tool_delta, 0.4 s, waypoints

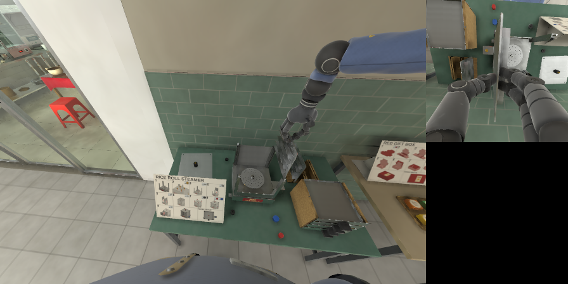R 378 487 504, 0 100 0, -99 0 10, 0, tips 0 -10 175, 15 9 177, -15 9 177. Base. Camera 977, 0 71 70, 100 1 0

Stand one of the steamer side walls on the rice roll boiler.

R500500508499499500500t500526485i500479489m500479489 B500500500
